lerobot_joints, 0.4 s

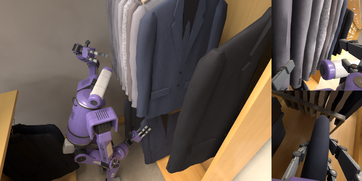R joints 17 14 -36 78 -145 -70 -44, 461 -58 803, 83 8 55, -1 -99 16, 45. L joints 51 90 81 131 -53 79 65, 224 189 1488, 65 -76 -7, -67 -61 42, 128. Torso joints 433. Camera 67 -913 2100, 26 70 -66, 93 -38 -4
{"right_j1.pos": 17.2, "right_j2.pos": 14.1, "right_j3.pos": -36.4, "right_j4.pos": 77.6, "right_j5.pos": -144.8, "right_j6.pos": -70.1, "right_j7.pos": -44.0, "right_grip.pos": 35, "left_j1.pos": 50.6, "left_j2.pos": 90.1, "left_j3.pos": 80.8, "left_j4.pos": 131.4, "left_j5.pos": -52.8, "left_j6.pos": 79.2, "left_j7.pos": 65.0, "left_grip.pos": 100, "t1.pos": 432.6}

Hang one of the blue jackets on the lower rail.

{"right_j1.pos": 23.2, "right_j2.pos": 2.4, "right_j3.pos": -38.7, "right_j4.pos": 67.4, "right_j5.pos": -147.2, "right_j6.pos": -76.1, "right_j7.pos": -44.8, "right_grip.pos": 28, "left_j1.pos": 50.6, "left_j2.pos": 90.1, "left_j3.pos": 80.9, "left_j4.pos": 131.4, "left_j5.pos": -52.8, "left_j6.pos": 79.2, "left_j7.pos": 65.0, "left_grip.pos": 100, "t1.pos": 432.5}
